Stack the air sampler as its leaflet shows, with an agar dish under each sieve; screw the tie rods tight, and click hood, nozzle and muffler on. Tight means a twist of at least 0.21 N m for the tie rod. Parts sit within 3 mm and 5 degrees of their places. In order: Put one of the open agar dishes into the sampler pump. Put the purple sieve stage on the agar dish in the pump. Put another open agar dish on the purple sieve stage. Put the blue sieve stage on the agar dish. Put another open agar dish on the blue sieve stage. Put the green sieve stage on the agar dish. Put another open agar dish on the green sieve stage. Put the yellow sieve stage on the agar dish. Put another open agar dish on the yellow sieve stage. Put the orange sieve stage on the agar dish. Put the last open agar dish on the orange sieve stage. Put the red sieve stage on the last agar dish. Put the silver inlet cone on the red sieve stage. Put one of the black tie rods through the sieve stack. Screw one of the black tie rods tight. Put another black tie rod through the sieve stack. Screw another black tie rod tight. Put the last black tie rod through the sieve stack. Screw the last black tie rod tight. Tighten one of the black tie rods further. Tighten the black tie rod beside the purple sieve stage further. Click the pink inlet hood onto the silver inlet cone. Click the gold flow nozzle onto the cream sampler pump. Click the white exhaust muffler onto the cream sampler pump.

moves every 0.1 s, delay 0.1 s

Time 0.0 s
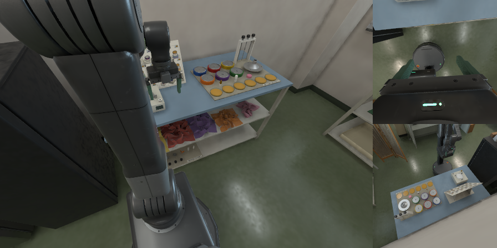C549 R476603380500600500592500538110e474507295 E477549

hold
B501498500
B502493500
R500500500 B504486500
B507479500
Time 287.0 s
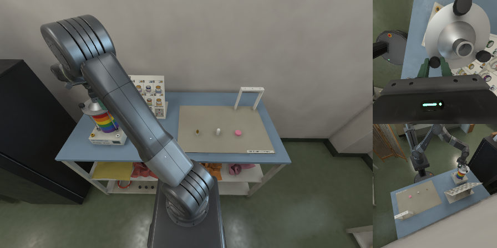C549 R390636396500600500467500594027e443534333 E501549

R501499500500557500500
R501499500500557500500
R501499500500556500500
R501499500500556500500
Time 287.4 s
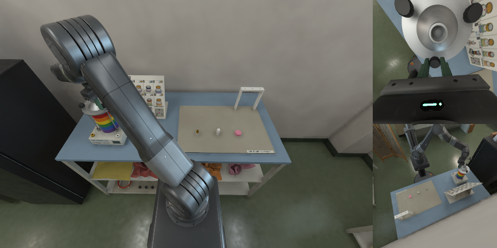C549 R390636396500600500548500587027e443534333 E501549

R501499500500557500500
R501499500500557500500
R501499500500557500500
R502499500500557500500
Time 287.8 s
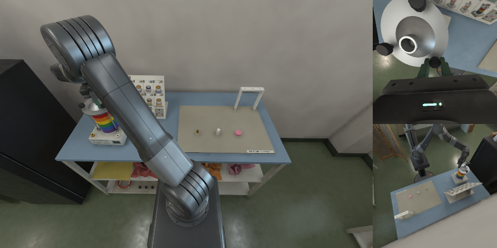C549 R390636396500600500597500522027e443534333 E501549

R502499500500557500500
R502499500501557500500
R502499500501557500500
R502499500500556500500
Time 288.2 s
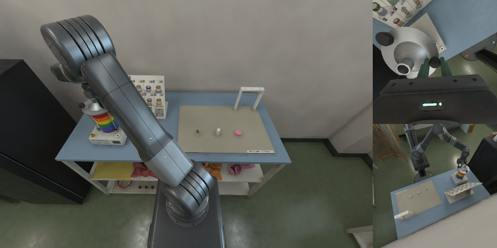C549 R390636396500600500581500442027e443534333 E501549

R502499500500556500500
R502499500500557500500
R502499500500557500500
R502499500500557500500
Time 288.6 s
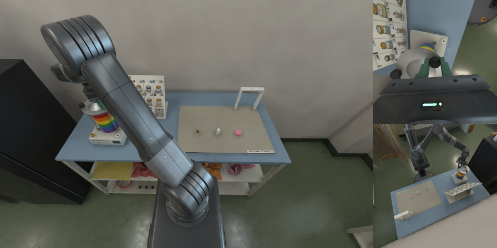C549 R390636396500600500511500401027e444534333 E501549

R502499500500553500500
R502499500500533500500
R502499500500512500500
hold
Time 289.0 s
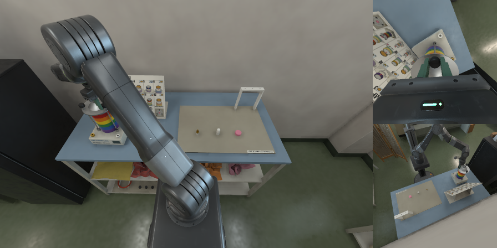C549 R390636396500600500452500412027e444534333 E501549

hold
R502499499500498500515
R502499499500492500511
R502499500500473500500
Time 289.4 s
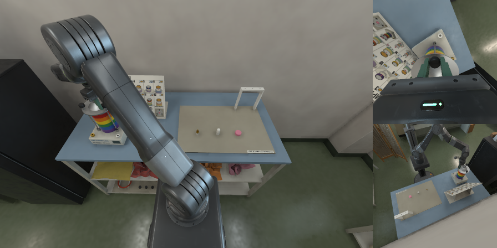C549 R390636396500600500453500412027e444534333 E501549

R502499500500454500500
R501499499500445500500
R501499498500443500500
R501499499501443500500
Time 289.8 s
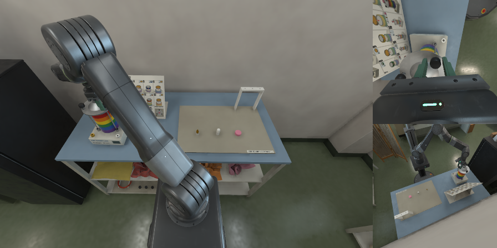C549 R390636397500600500518500402038e443534333 E501549

R501499499501444500500
R501499499500444500500
R501499499500443500500
R501499499500443500500
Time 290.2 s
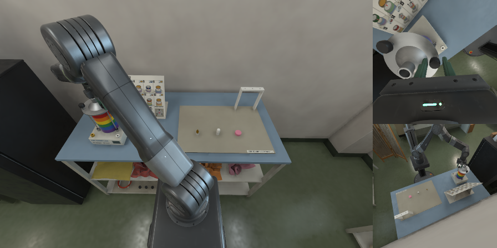C549 R390636397500600500585500448038e443534333 E501549

R501499499500443500500
R501499499500444500500
R501499499500444500500
R501499499500443500500
